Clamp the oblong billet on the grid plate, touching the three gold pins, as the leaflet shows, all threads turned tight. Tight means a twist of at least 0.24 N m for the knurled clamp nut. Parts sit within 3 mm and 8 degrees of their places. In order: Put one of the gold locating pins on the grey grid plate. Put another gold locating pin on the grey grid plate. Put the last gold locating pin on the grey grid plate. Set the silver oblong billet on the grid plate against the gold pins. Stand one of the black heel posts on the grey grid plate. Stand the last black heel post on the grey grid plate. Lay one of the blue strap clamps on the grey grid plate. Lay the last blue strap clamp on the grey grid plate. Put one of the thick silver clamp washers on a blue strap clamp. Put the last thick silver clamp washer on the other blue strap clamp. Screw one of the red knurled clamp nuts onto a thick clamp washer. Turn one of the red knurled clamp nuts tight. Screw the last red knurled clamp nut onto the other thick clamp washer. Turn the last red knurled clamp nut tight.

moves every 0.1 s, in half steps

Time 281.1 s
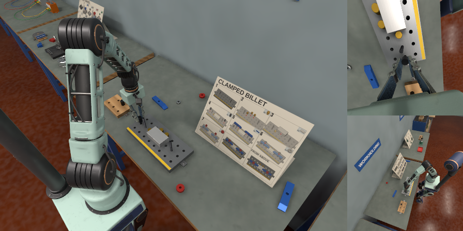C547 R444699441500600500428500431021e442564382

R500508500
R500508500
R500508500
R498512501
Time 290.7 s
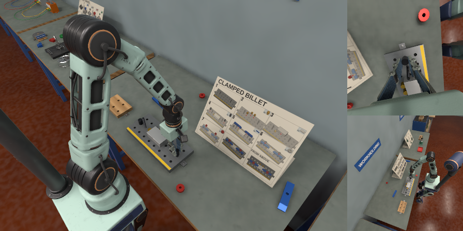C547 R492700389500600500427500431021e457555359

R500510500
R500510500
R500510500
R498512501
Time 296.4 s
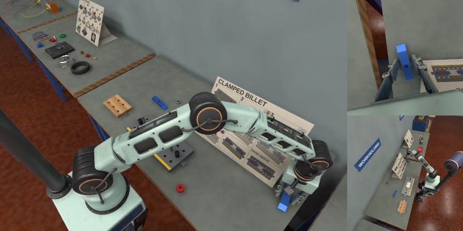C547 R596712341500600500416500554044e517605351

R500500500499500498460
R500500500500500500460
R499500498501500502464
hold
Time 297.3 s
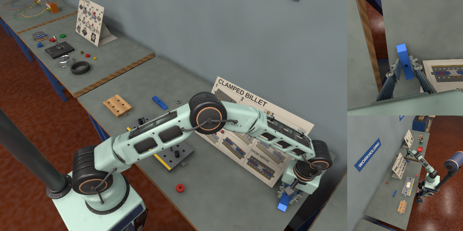C547 R596712341500600500416500554028e517605351

R498466501500502500500
R497440502499514498500
R491420501500528500500
R477406506500546500500
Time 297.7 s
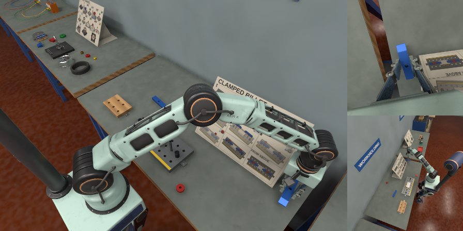C547 R594698342500600500425500566028e514598352

R462406512500560500500e455440530
R440422519500564500500e442434539
R421444524501564502500e433432540
R407466527501566502500
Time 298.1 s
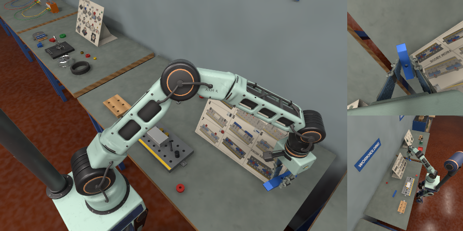C547 R580684346501600500465500594028e501584360

R400482532500566503500
R400492535500566503500
R402494538498566501500
R403494543500566500500
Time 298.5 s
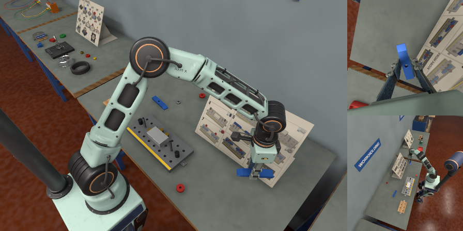C547 R559682354501600500514500599028e484572368

R403494547501566502500e421470534
R407494549500566503500
R410494552500564503500
R409494555501556502500
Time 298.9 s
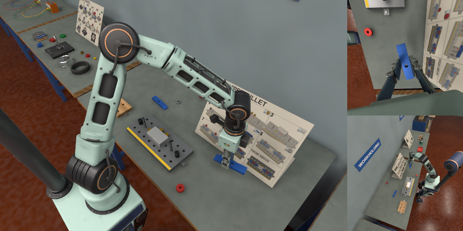C547 R538681365501600500559500581028e467565374

R409494555500544500500
R409494555500528500500
R412494556500514503500e425480495
R409494555e429482490
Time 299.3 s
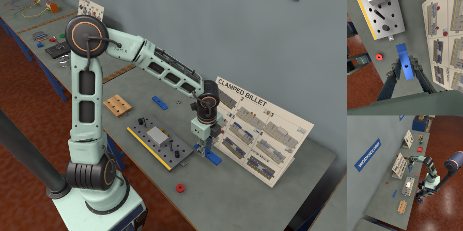C547 R519681377501600500573500569028e449560374

R412494556e432482480
R410494557e433484474
R409496555e437486474
R412500556e442490477
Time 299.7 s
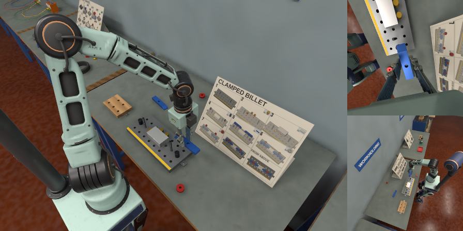C547 R499680389501600500573500569028e434557369

R415504553e448494483
R423510547500500500500e457500491
R435516539e467504502
R459524525e484508512
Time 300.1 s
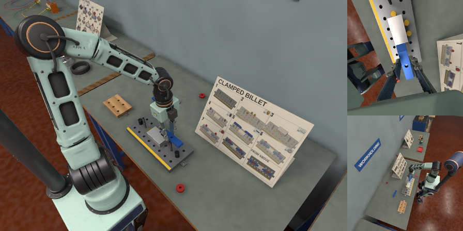C547 R483683398501600499573500569028e424557367

R480528514e497510517
R493518505e504506512
Re502502503
hold
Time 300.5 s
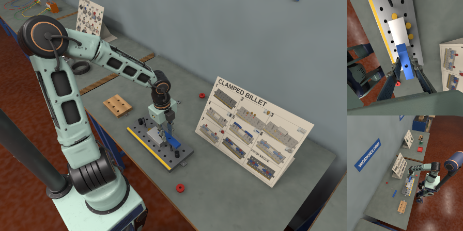C547 R482687399500600500573500569028e424558370

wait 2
R498500501
R498502501501500502500
R500506500
R501506502
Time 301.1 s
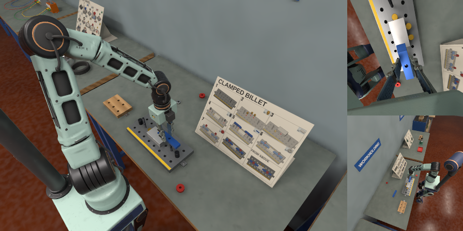C547 R482687400500600500573500569028e424558371

R500506500
R500504500
R500506500
R500510500
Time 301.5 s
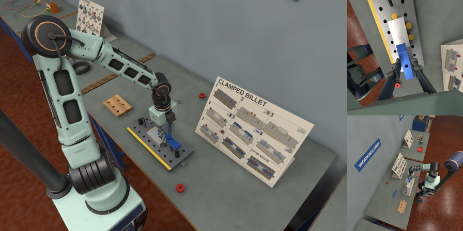C547 R482689400499600500573500569028e425559372

R500510500
R500510500
R500508500
R500510500
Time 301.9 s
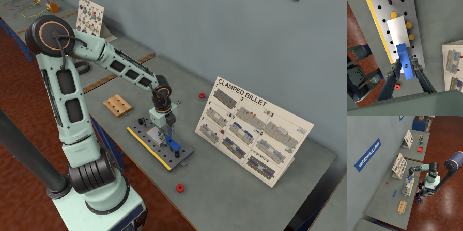C547 R482692400499600500573500569028e426560374

R500510500
R500508500
R500508500
R500510500
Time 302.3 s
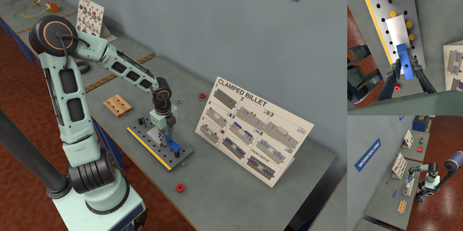C547 R482694400499600500573500569028e427561376

R500510500
R499508498
R499508498
R500510500
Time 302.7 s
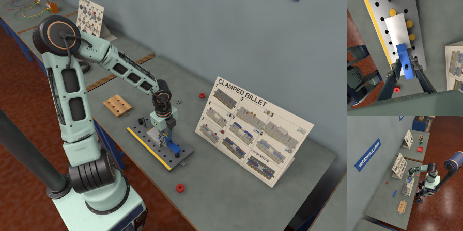C547 R482696400499600500573500569028e427562378

R500510500
R500510500
R500508500
R500506500
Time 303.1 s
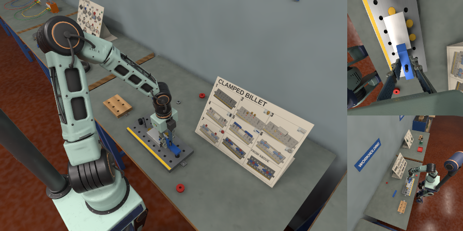C547 R482699400500600500573500569028e428563380

R500502500
R500498500
hold
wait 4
R500500500500500500514
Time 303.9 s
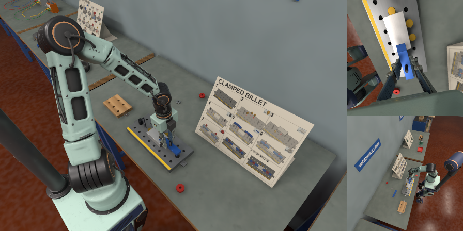C547 R482699400500600500573500569028e428563380

hold
hold
hold
hold
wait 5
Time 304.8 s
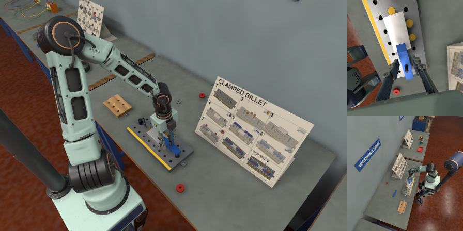C547 R482699400500600500573500569042e428563380

R499476498
R498450501500500500503
R496438515
R493444535
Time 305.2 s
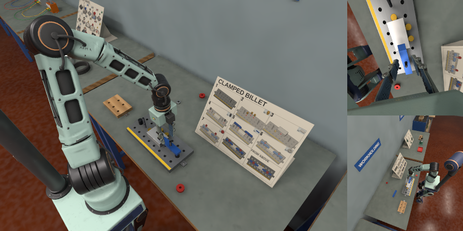C547 R481691401500600501573500569045e425559373

R487468568
R483494596500502500500
R477512610500504500500
R476520611500504500500
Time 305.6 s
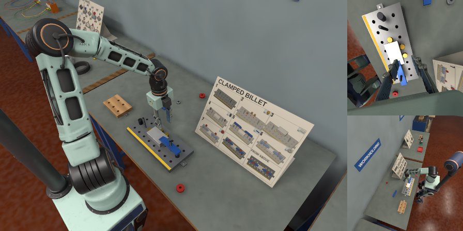C547 R477688422500600500574500567045e420564380

R479522608e479556567
R477522610501502502500
R477522610
R479522608503504500500
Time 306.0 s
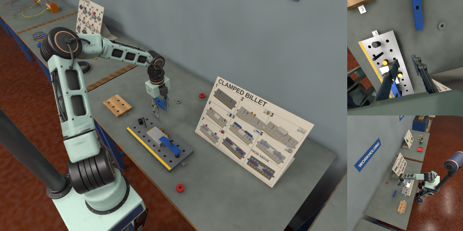C547 R472693445499600499575501566045e417577394

R477522610
R476524611502502499500
R479528611502502499500
R480532606503504500500
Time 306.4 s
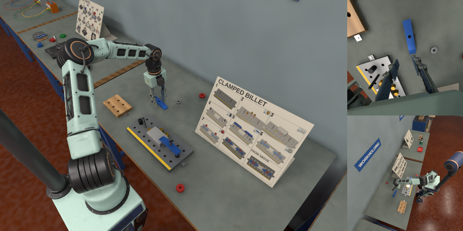C547 R468698469500600498577501564045e418591406

R484534590e513570542
R486538574
R492540550
R497534527504502499500
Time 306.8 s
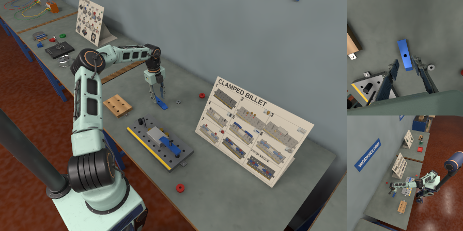C547 R465706482500600499577501563045e421605413

R498520511
hold
hold
hold
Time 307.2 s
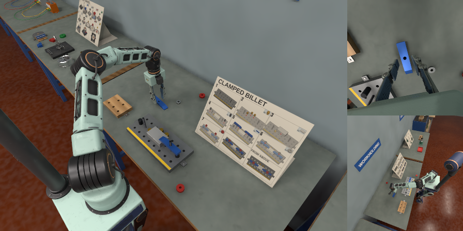C547 R465708483500600500578500563045e421607414

R500502500
R502508499
R503512498
R502512499
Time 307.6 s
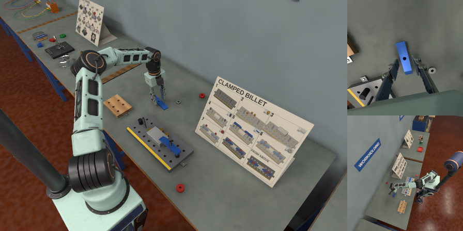C547 R465709483500600500578500563045e421607414

R500510500
R500510500
R500510500
R500512500
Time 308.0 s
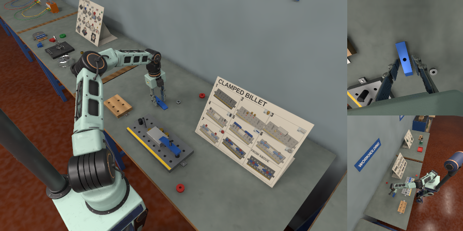C547 R465712483500600500578500563045e421608415

R500508500
hold
R500500500498500501460
R500500500498500501460
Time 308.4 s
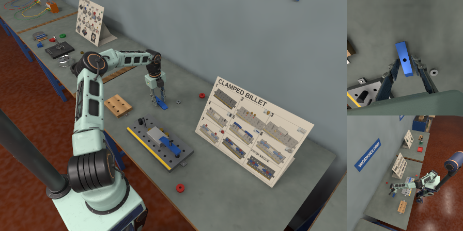C547 R465712483500600500578500563039e422609415

R500502500500500500460
R500500500500500500467
hold
R500500500
